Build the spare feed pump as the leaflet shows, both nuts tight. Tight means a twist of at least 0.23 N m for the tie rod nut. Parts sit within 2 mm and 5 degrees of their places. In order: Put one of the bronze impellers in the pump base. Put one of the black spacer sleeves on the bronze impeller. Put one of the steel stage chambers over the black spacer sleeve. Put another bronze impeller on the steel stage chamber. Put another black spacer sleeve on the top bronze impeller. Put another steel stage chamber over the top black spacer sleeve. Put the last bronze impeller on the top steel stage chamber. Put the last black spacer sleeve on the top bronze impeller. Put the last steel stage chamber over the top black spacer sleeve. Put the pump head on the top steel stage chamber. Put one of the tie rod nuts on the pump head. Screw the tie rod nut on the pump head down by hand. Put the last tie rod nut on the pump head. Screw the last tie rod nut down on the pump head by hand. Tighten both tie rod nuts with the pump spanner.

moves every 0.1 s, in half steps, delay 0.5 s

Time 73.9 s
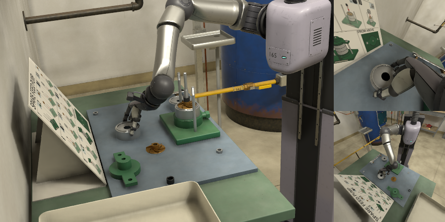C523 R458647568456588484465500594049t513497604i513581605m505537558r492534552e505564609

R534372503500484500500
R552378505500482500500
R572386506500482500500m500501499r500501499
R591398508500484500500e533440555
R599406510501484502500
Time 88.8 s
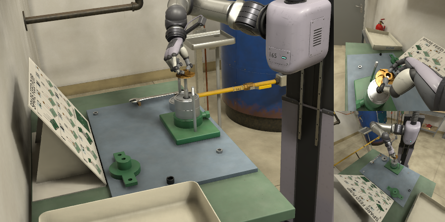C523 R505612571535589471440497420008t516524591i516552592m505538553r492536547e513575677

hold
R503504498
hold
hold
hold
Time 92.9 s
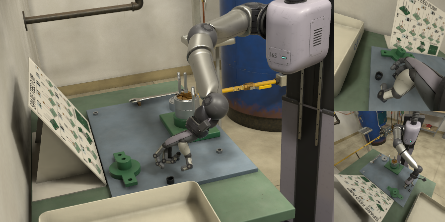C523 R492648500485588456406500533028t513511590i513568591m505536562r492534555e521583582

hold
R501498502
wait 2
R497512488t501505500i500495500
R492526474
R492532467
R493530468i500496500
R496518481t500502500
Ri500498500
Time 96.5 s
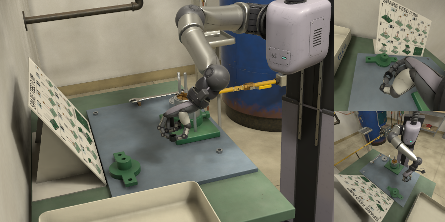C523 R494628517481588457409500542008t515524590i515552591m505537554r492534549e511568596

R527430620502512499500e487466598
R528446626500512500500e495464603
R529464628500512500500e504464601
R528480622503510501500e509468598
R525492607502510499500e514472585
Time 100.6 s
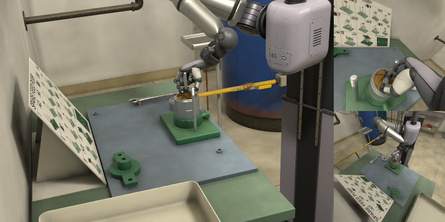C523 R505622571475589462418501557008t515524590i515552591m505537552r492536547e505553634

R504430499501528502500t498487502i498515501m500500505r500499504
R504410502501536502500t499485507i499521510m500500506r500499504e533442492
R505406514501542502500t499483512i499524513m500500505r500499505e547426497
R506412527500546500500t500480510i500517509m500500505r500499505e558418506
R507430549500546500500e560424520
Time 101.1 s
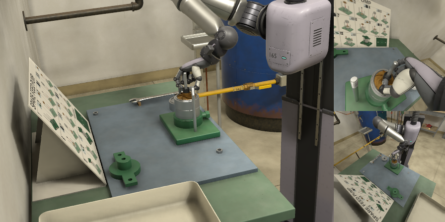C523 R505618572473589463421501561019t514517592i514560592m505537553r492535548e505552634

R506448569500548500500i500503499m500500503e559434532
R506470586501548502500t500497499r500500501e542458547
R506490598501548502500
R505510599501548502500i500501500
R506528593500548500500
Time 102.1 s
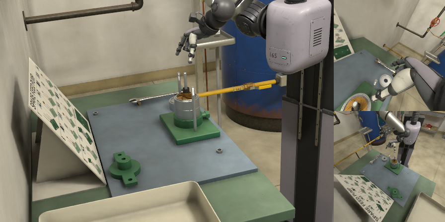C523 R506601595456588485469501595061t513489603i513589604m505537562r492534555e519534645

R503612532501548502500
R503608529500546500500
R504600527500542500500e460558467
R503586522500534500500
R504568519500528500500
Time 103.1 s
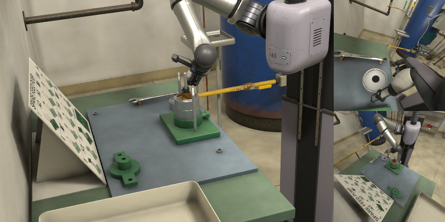C523 R506638612455588514529500596061t513489603i513589604m505537562r492534555e506550634

hold
R488514501
R477528501
R470534502
R471530500
R483520500
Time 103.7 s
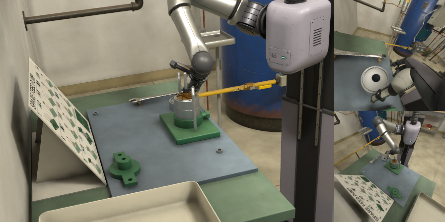C523 R506641613456588516533500594061t513489603i513589604m505537562r492534555e505552633

hold
hold
hold
hold
Rt500509500i500496502
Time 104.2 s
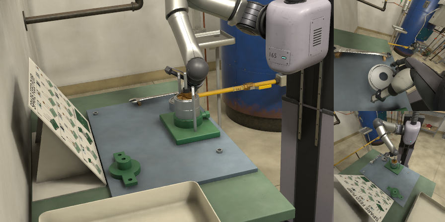C523 R501647613456588516533500594061t513489603i513589604m505537562r492534555e504556632

R502498499t500510499
Rt499510497i500496501
Rt500507496
Rt501511502i500490502m500500499r500500499
Rt501518504i500480504m500500497r500500497
Rt502524502i501473503
Rt501526500i500476503m500500497
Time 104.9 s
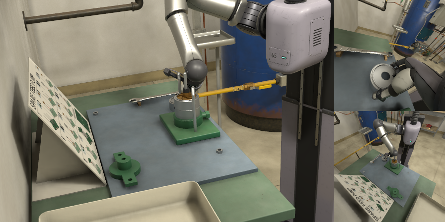C523 R501647613456588516533500594053t513496603i513586605m505537562r492534555e503556632

R501490497t501527499i500478502m500500497r500500498
R501472497500496500500i500479502r500500498
R502444499500494500500
R503416501500490500500m500500497r500500498
R503394501500488500500i501484501r500500498
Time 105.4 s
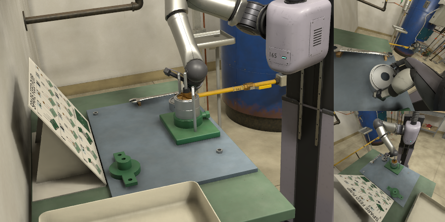C523 R501647613456588516533500594051t514496604i513582606m505537560r492534553e503556632

R503378501498486501500t500506500r500501498
R504374495500486500500t498477500i499526497r500501500
R504406492501488502500t499479497i499523496m500500508r500500507
Rt499484494i499517496r500499507
Rt500496493i500504496
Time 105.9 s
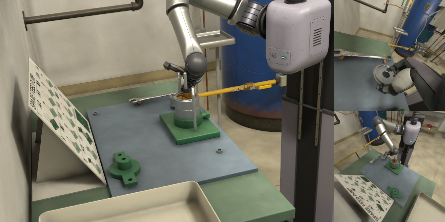C523 R500635613456589514529500596014t514521603i514559608m505537555r492534550e507549637

Rt500502493i500497493
R502498499500500500500t500505493
Rt500506494i500496494
Rt500505496i500496494
Rt500504498i500496494
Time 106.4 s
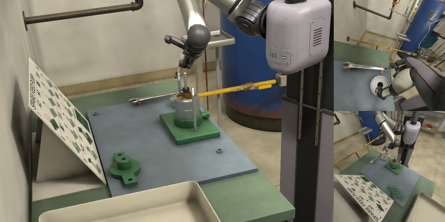C523 R501619612454588510522500598043t513503599i513579605m505537562r492534555e513541645

Rt500504499i500496495
Rt500506500i500496497
Ri500495499
Rt500504500
Ri500495500
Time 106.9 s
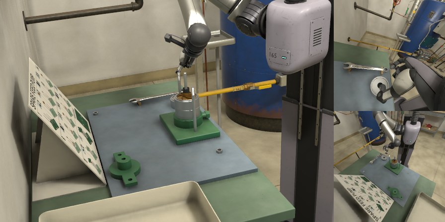C523 R501618612454588510522500598032t513510591i513572596m505537563r492533556e513541645

Ri501495500
Ri501495500
Rt500496500i501495500
Ri501495500
Ri500495500
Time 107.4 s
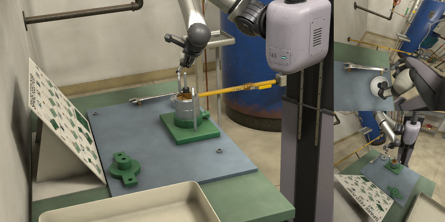C523 R501619612454588510522500598023t513516591i513566592m505537563r492533556e513541645

Ri500495500
Ri500495500
Ri501495500
Ri501495500
Ri501495500
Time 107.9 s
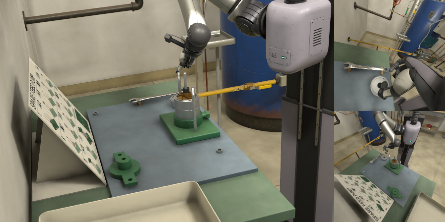C523 R501619612454588510522500598021t513514591i515558592m505537563r492533556e513541645

Ri500495500
Ri500495500
Ri501495500
Rt500502500i500498499
Rt500508498i501494496m500500498r500500498
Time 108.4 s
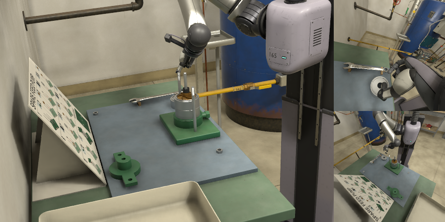C523 R501619612454588510522500598018t513513591i515550592m505537563r492533556e513541645

Rt500504500i500497500m500499500r500501500
Rt501505500
Rt501504500i500500501m500500501r500500501
Rt501505500
Rt501505500
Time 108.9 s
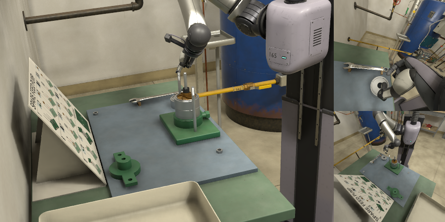C523 R501619612454588510522500598014t513514591i516545592m505537563r492533556e513541645

Rt501505500
Rt500505500
R506512501500502500500t500497500i498515500
R513536505500506500500t498487500i497523500
R521566510500510500500t498479504i497528504
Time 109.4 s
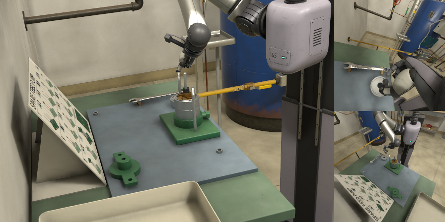C523 R501619612454588510522500598004t514523590i516542591m506536562r492534556e513541645

R528592512500514500500t499482509i498526512
R530600511500516500500t499481512i499526511
R528592512500516500500t501481508
R521568510t500486504
R515540507500506500500
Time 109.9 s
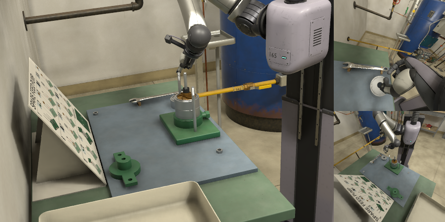C523 R502623613455588511524500597022t514515592i514563593m506537563r492534556e511543643

hold
R504506499t499499500
hold
hold
hold
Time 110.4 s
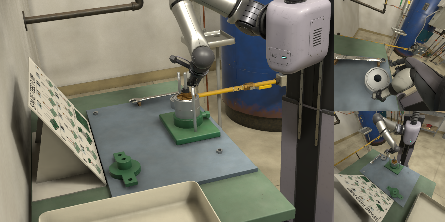C523 R506639616456588515533500595059t513491604i513589604m506537563r492534556e506550635

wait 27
R489514505
R477528509
R472536512
R475532510
R485520506
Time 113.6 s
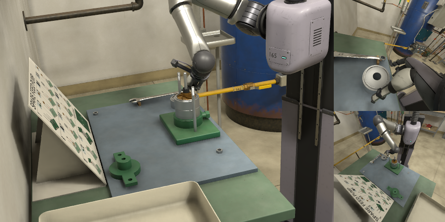C523 R507641616456588516533500594061t512489603i513589604m506537563r492534556e506551634

hold
hold
hold
hold
hold
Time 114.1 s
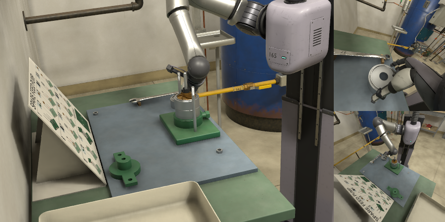C523 R502646618456588516533500594061t512489603i513589604m506537563r492534556e504554634

hold
Rt500507501i500492500
Ri500490498
Rt500506501i500490496
Rt500503501i500494500
Rt500512503i500487504m500500498r500500498
Rt500521504i501478504m500500497
R502492499t500524503i502474502r500500497
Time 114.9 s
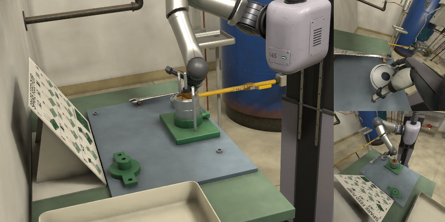C523 R502647618456588516533500594055t512492603i513583603m506537563r492534556e504554634

R502476499500498500500t500524503i502475500m500500497
R500450500500494500500t501524502i502475497m500500497r500500498
R502416499500492500500r500500498e525456551
R504390499500488500500m500500497r500500498
R503372498500486500500
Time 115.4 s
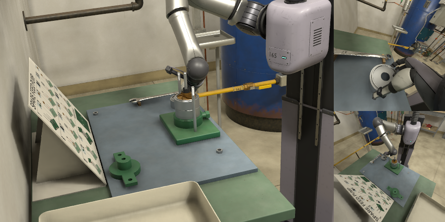C523 R502646618456588516533500594051t512495605i512580604m506537560r492534554e504554634

R504366492500484500500m500500497r500500498
R506368477501484502500
R508374456501484502500
R511388432501482502500t502523502m500501499r500501498
R511402410500482500500
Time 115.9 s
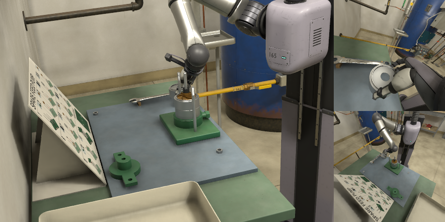C523 R501631618455588513527500596051t512495605i513580603m506537556r492534551e509546643

R512416394500484500500
R513430384500484500500
R514442379500484500500m500500499r500501499e536464400
R514458376500484500500e535474396
R515474381500484500500e532484398
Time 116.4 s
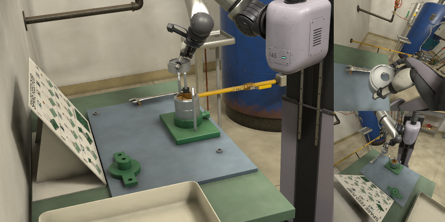C523 R503607608454588507516500599051t512494605i513579603m506537553r492535548e518535645

R514490393500486500500e534492404
R512502412498488501500e534494419
R508506434498492501500e526500439
R506504459498494501500e516502463
R504502481
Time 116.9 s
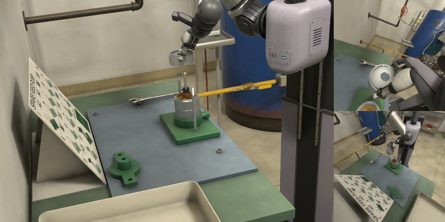C523 R505596585453588503505500600052t512494605i513579603m506538552r492536547e525529626

hold
hold
hold
R504498502499500498500
R505502504
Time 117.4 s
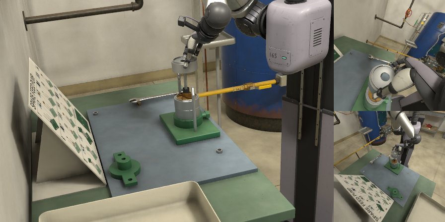C523 R506597572453588500499500600052t512494605i513579603m506538552r492536547e529529614

R505518504
R504538502
R504562502
R503578501
R503584501
R503580501
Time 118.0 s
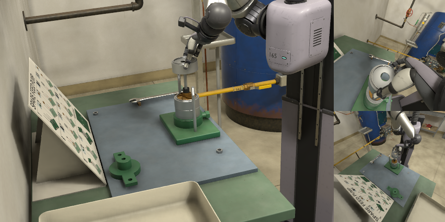C523 R506598572454589499499501600052t512494605i513579603m506538552r492536547e529529615

R503564501t502522503i501476498
R503546501
R503526501
hold
hold
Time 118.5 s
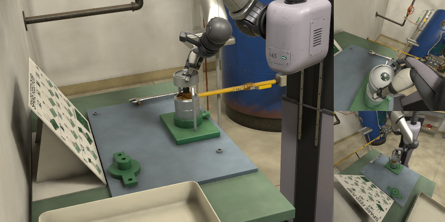C523 R506611572454589499499500600052t512494605i513579603m506538552r492536547e526534609

hold
hold
Rt500512502i501488500
Rt499500500i499500500
R502496499t500499499i500501502
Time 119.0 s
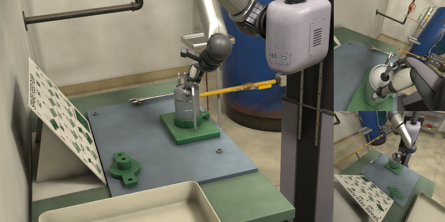C523 R506619572454589499499500600052t513493604i512579603m506538552r492536547e524537606

R502492499t500497499i500502502
R503480501502492499500i500502502
R503464501505484497500i500502501
R501444502507472495500i500504500m500500502r500499501
R500428500508464494500t500501500i501504499m500499505r500499504
R497424495510458493500m500499507r500498505
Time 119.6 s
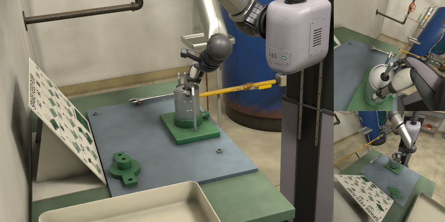C523 R506619572454589499499500600055t513492604i512582604m506538552r492536547e524536606

R493430490512456492500m500499506r500498505
R484450480512454492500m500500505r500499505
R474472469512454492500
R463496457512454492500
R455516446512454492500
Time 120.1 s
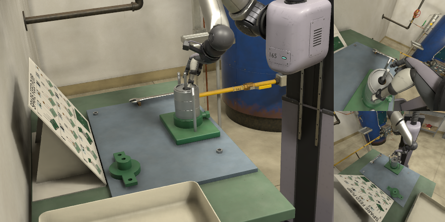C523 R506608572457590495481497598058t513491603i512586605m506537557r492534550e526531613

R451530439512452492500
R449538436512452492500
R449542436512452492500
R449542436512452492500
R448542434512452492500
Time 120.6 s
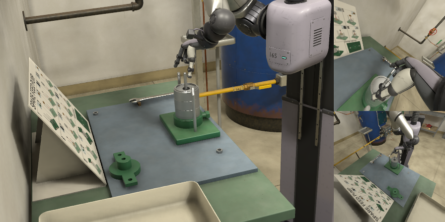C523 R502603567464593490453491588057t513491603i513585605m506536562r492533555e525531615

R448542434510454493500
R448542434510454493500
R448542434510454493500
R448542434512452492500
R448542434512452492500
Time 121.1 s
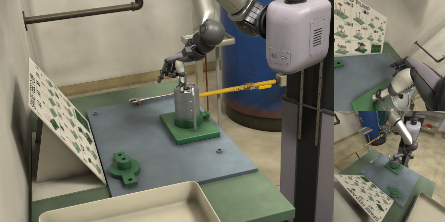C523 R491611552475596488424488564057t513491603i513586605m506536562r492533555e521538609

R448542434512452492500
R448542434510452493500
R448542434509452492500
R448542434509454492500
R448540434510454493500
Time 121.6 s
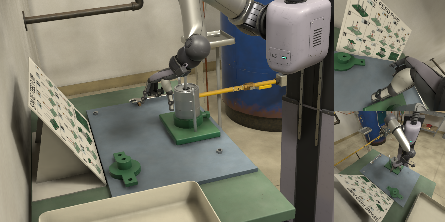C523 R481620540484598489409489539057t513491603i513586605m506536562r492533555e517547603

R449540433510454493500
R451538436510454493500
R455536441509458492500
R463530450507464493500
R471524462504472495500
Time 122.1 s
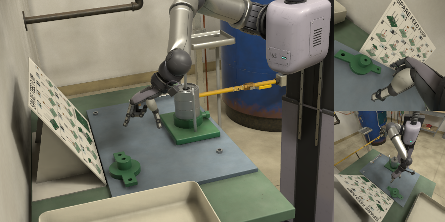C523 R470628527493599493400493507058t513491603i513586605m506536562r492533555e514560597

R483516475503482498500
R491508487
hold
R500500500500498500500
hold
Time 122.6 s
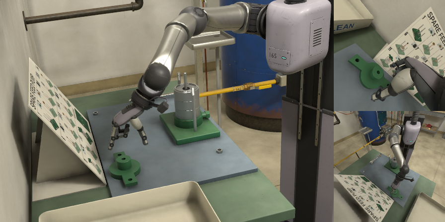C523 R461636515500600499403499477058t513491603i513586605m506536562r492533555e516576588

hold
hold
hold
hold
hold
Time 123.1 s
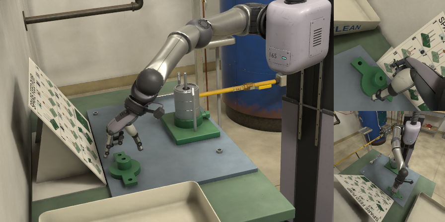C523 R459638513500600500404500471058t513491603i513586605m506536562r492533555e517580586

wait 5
Rt499499500i501502499m499500503
Ri503502499m499503517
Ri505503500m499520536
Rt500499500i506504499m500540538
Rm501544525
Rm501534508
Rm501519501
hold
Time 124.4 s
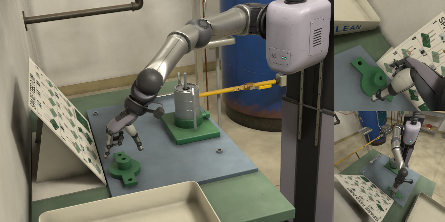C523 R459638513500600500404500471060t513490603i515586605m504539580r492533555e517580586

R501498502t500503501i500495501m500496500
R501510502t500511501i500485501m500489500
R501526502t500511501i500486501m500489500
R503536501t500513500i500489500m500489500
R503540501t500509500i500496500m500495500
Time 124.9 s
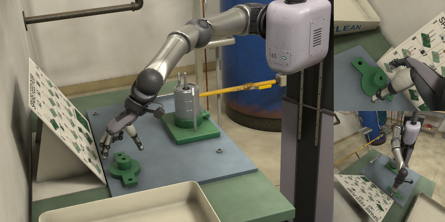C523 R459638513500600500404500471081t513489603i520589604m505587606r492533555e517580586

R503534501t500505500i500497500m500496500
R503528501t500508500i500496500m500496499
Rt500501500i500499500m500498500
R503508501
hold
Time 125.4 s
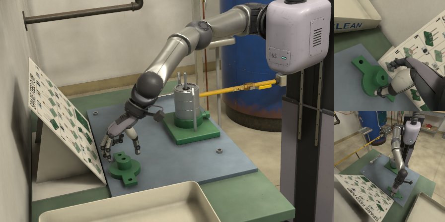C523 R459643513501600500404500471056t513504604i520573605m505574606r492533555e518583585

hold
hold
Rt500503500i500497500m500496500
Rt500504500i500496500m500495500
Rt500504500i500495500m500495500
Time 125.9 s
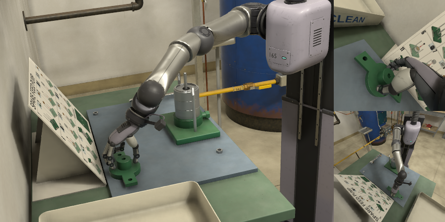C523 R459646513500600500404500471051t513508605i520571605m505571605r492533555e518586585

Rt500504500i500495500m500495500
Rt500504500i500495500m500495500
Rt500504500i500495500m500494500
Rt500504500i500495500m500494500
Rt500504500i500495500m500497500
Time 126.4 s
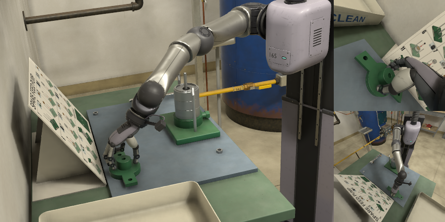C523 R459647513500600500404500471044t513510605i520568605m505567606r492533555e518586585

Ri500498500m500497499
Rt501516497i499493498m500492497r500501499
Rt502527493i499488497m500487495r500500497
Rt503530490i499486496m500486494
Rt501523494i499490498m500489496r500500498
Rt501521494r500500498
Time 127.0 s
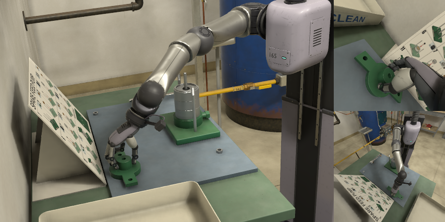C523 R459647513500600500404500471033t513515605i520561605m505561605r492534554e518586585

R503494501t500520495i498491498m499490497r500500498
R505480504t500519495r500500498
R508460509r500500498
R520434525498502501500t501521494i499490497m500489496r500500498
R536412546t501523493i499489497m500487495r500501498
R551398564t501525492i499490497m500485494
